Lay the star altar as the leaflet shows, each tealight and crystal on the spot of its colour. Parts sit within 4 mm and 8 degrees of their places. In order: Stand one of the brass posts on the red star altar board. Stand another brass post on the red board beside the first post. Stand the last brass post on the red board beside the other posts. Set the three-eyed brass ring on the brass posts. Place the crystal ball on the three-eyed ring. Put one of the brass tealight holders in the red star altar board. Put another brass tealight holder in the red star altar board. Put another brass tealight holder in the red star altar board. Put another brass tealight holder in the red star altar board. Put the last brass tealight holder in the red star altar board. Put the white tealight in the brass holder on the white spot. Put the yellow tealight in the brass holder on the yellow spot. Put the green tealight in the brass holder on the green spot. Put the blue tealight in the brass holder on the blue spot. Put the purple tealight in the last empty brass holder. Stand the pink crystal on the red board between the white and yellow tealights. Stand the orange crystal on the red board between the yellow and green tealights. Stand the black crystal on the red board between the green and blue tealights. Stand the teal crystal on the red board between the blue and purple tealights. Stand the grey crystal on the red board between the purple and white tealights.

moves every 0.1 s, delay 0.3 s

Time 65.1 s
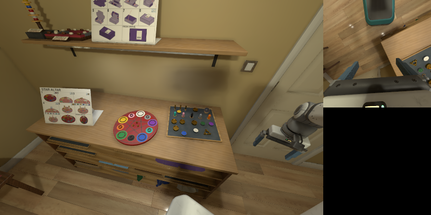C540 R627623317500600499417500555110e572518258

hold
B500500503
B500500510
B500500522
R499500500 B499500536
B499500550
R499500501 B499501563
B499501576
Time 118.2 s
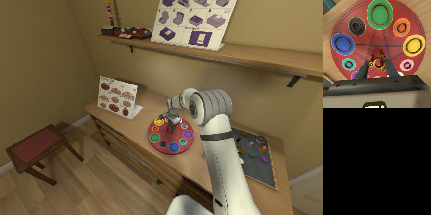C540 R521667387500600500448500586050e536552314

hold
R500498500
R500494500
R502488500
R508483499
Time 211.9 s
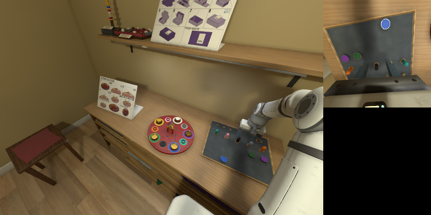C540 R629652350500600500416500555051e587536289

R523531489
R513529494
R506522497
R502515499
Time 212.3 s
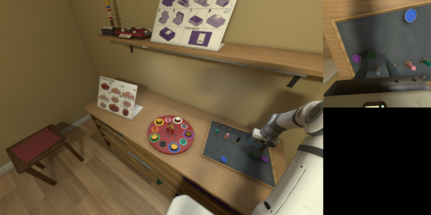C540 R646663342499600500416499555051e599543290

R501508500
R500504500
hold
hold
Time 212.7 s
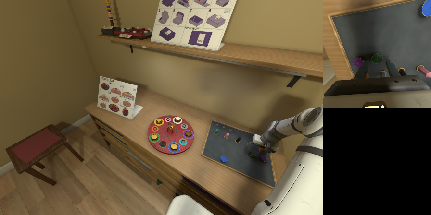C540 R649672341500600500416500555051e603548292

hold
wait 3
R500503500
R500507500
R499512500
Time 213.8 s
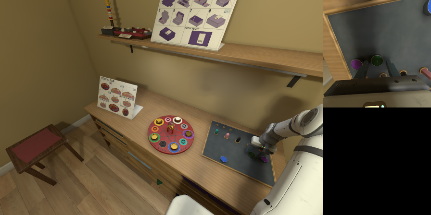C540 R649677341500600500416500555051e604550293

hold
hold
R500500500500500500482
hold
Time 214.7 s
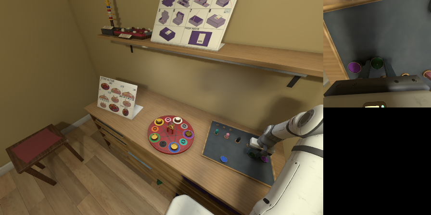C540 R649680341500600500416500555037e606552295

R494485501
R486480502
R473478505
R462479507
R453482510
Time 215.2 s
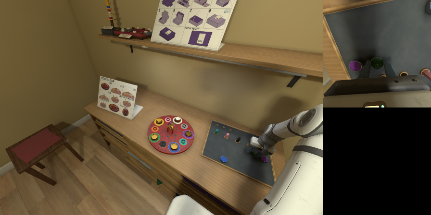C540 R648677341500600500416500555037e604550294

R448484511
R445487511
R444489511
R443491512
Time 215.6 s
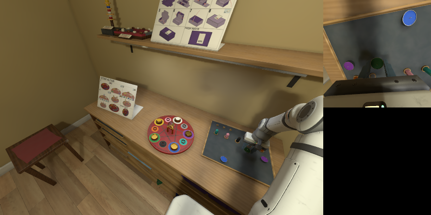C540 R635669344500600500416500555037e595543292

R443492512
R443494512
R443495511
R443496512
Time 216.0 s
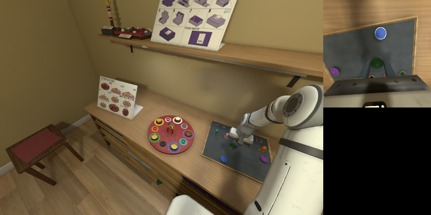C540 R613664348501600500416501555037e582537293

R443497512
R443498512
R443498511501500501500
R443499511
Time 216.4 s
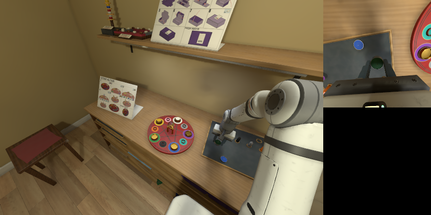C540 R590662353501600500416501555037e570534294

R443500512
R443501512
R443501512
R444501511500500501500
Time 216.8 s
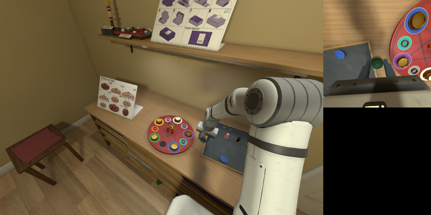C540 R567661358501600501416500555037e559533295

R443502512
R443502512
R443502512
R443503511
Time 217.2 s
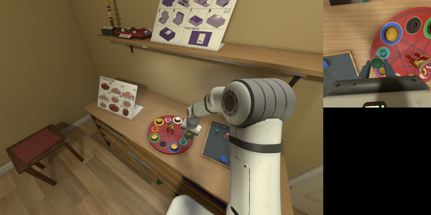C540 R544662363501600500416500555037e548535298

R444505511
R444506512
R446506512
R450507510
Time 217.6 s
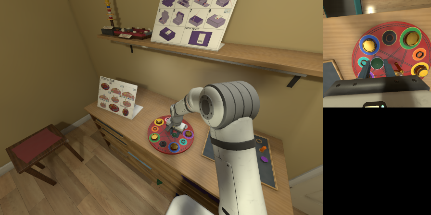C540 R522663367500600500416500555037e537539301

R457508508
R467511507
R477512505
R488512503
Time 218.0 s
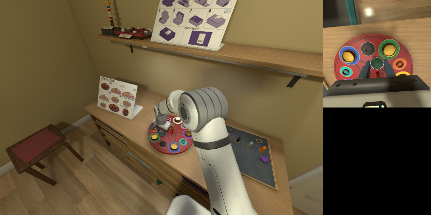C540 R500666372501600500416500555037e526546305

R496509501
R500505500
R501502500
hold
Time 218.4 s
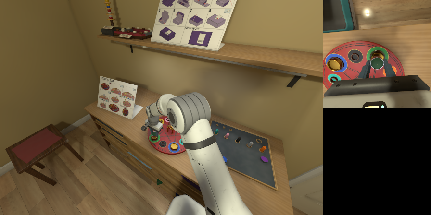C540 R490670374500600500416500555037e520552308

R500500500
hold
hold
hold
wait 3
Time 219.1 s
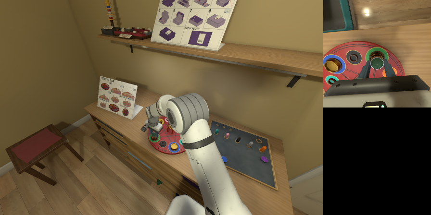C540 R490672374500600501416500555037e519553309

R500500500
R500502500
R500504500
R500505500
R500505500
R500505500
R500506500
R501506500
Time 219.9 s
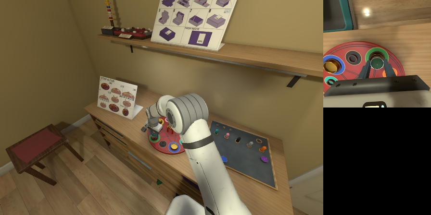C540 R490673374500600500416500555037e519553309

hold
hold
hold
R500501500500500500515
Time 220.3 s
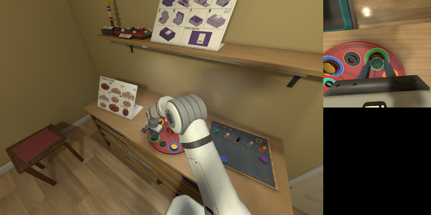C540 R490675374500600501416500555037e519555310

hold
hold
hold
R500499500
R500495500
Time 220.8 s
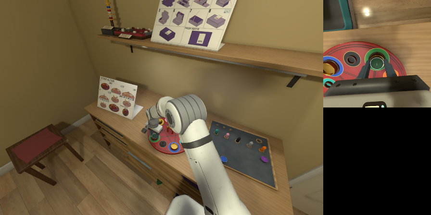C540 R490676374500600501416500555044e519555310

R500491499
R505485497
R513481495
R527480491
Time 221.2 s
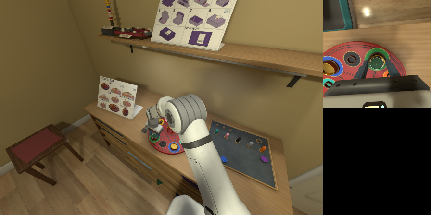C540 R490675374500600500416500555052e519555310

R538484486
R547488482
R552490481
R555492480
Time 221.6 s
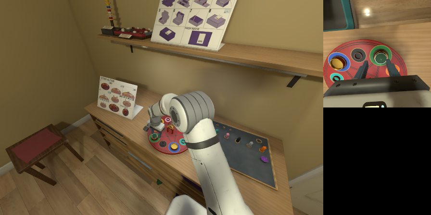C540 R495669372500600501416500555052e523549307

R555494480
R555496479
R555497480
R556498480
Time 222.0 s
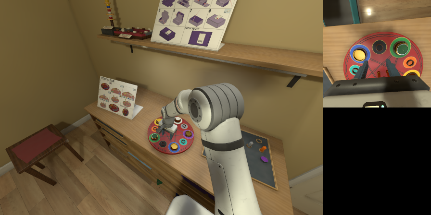C540 R515664365500600501416499555052e533540301

R555499480
R555500480
R555500480
R556501480
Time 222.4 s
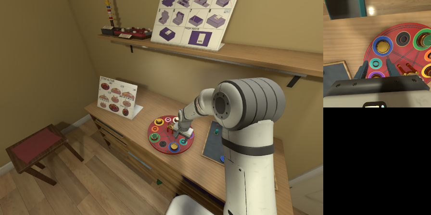C540 R537663357499600501416499555052e545534296

R555502479
R555503480
R555504480
R555506480
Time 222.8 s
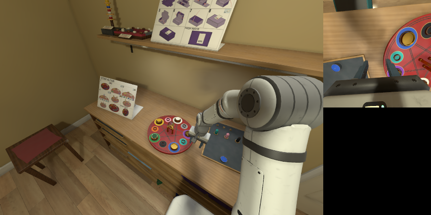C540 R559663349499600501416499555052e556530291

R553508480
R548509483
R542510485
R531512489
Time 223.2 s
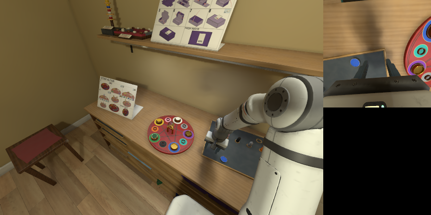C540 R581665340499600501416499555052e567530288

R521514492
R510513497
R504510499500500499500
R500506500
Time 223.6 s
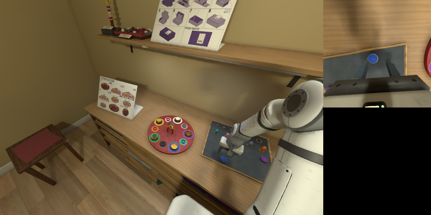C540 R598669334499600501416499555052e576532288

hold
hold
R500500500
hold
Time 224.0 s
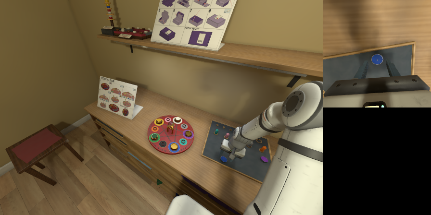C540 R601673333500600501416499555052e579534290

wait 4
R500503501
R500507501
R500512501
R500515500
R500513500
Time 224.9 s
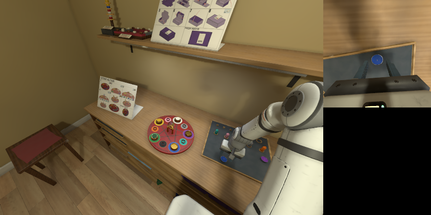C540 R600674333500600501416499555052e579534291

R500509500
hold
hold
hold
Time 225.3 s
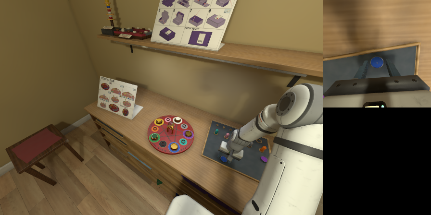C540 R600679333500600500416499555052e581537294

R500500500500500500482
hold
hold
hold
hold
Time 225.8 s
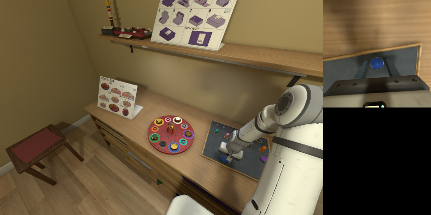C540 R600680334500600501416499555051e581538295

hold
R500497499500500500497
R500494499500500500497
R497488500500500500497
R493482502500500500497
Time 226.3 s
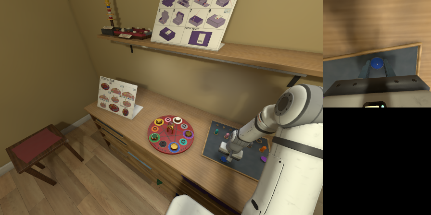C540 R600680334500600501416499555036e581538295

R484477505500500500497
R472475507
R461478510
R452482513
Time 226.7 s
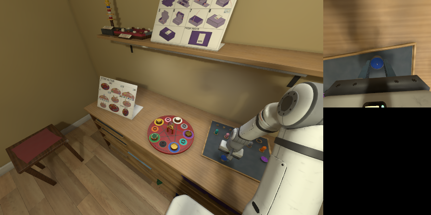C540 R599675334500600501416499555036e579535292

R447486515
R445489515
R445493515
R445497515
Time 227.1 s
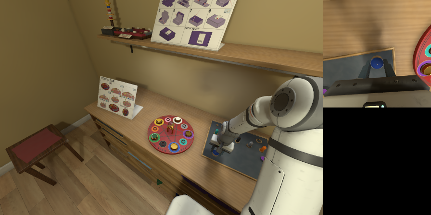C540 R583666338500600500416500555036e569530288

R445500515
R444501515
R445502515
R445504515
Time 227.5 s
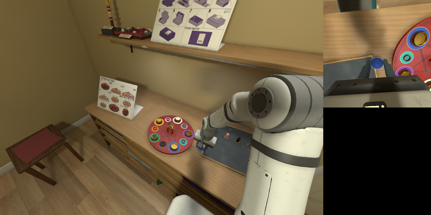C540 R561664344501600500416500555036e557529289

R449506514
R455507513
R464508511
R473510508
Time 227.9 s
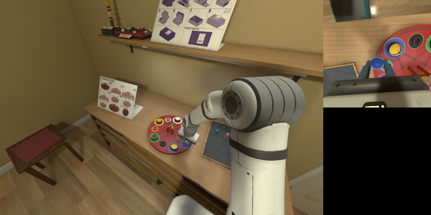C540 R539665350501600500416501555036e547532293

R483512504500500501500
R492510502
R498507500
R500503500
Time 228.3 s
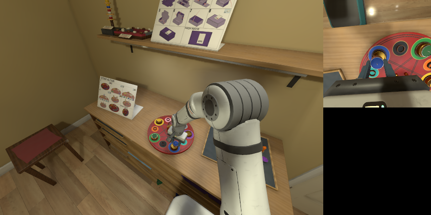C540 R525669354501600500417500555036e538536297

R501501500
hold
hold
R500500500
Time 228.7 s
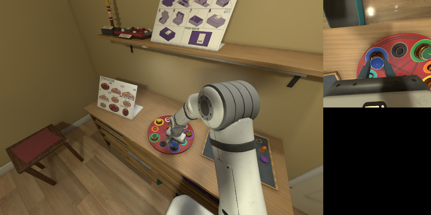C540 R524671355500600500417500555036e537538300

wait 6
R500502500
R500504500
R500505500
R500506499
R500506499
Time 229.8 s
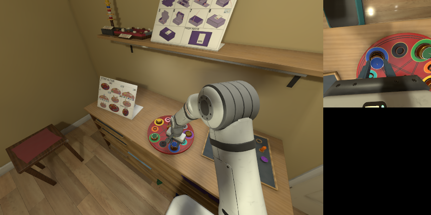C540 R524672355500600500417500555036e537538300

R500506500
R500506500
hold
hold
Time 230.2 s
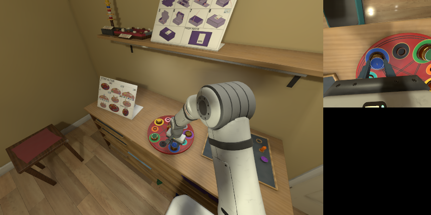C540 R524674355500600500417500555037e537539301

R500500500
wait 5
R500500500500500500515
hold
hold
hold
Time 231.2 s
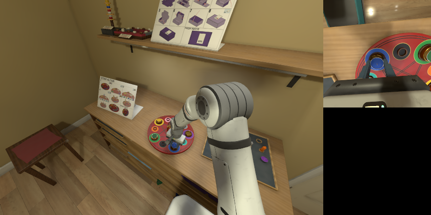C540 R524676355500600500417500555036e537540302

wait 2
R500499500
R500495500
R501490500
R506484499
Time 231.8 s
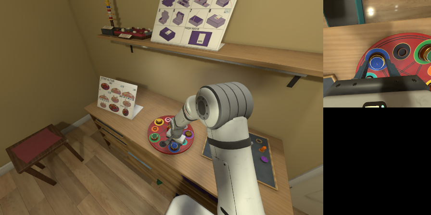C540 R524676355500600500417500555051e537540302

R515480498
R529480495
R541482494500502500500
R551485492500504500500
